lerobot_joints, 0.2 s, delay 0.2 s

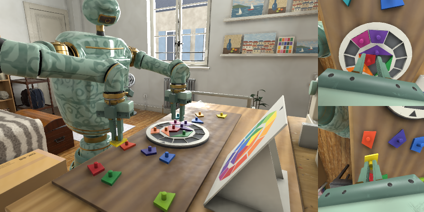R joints 111 65 -110 132 113 -94 -10, 386 -265 879, 0 0 -100, 96 27 0, 11. L joints 82 16 -76 95 115 -124 16, 484 32 869, 0 0 -100, 97 -22 0, 32. Torso joints 254. Base. Camera 782 -724 1143, -44 86 -26, 89 46 -1
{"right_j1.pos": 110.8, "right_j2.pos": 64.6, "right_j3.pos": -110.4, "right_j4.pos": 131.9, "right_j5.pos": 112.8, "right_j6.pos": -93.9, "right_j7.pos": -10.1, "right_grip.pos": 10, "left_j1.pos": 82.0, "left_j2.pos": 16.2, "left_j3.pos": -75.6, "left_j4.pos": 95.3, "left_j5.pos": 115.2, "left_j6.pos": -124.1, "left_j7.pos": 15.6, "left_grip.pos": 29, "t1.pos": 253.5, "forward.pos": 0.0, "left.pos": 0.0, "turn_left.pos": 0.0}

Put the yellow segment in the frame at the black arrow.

{"right_j1.pos": 113.3, "right_j2.pos": 43.4, "right_j3.pos": -112.4, "right_j4.pos": 118.2, "right_j5.pos": 116.4, "right_j6.pos": -87.6, "right_j7.pos": 40.8, "right_grip.pos": 0, "left_j1.pos": 79.1, "left_j2.pos": 29.8, "left_j3.pos": -69.5, "left_j4.pos": 97.6, "left_j5.pos": 116.2, "left_j6.pos": -125.4, "left_j7.pos": 4.0, "left_grip.pos": 29, "t1.pos": 253.6, "forward.pos": 0.0, "left.pos": 0.0, "turn_left.pos": 0.0}
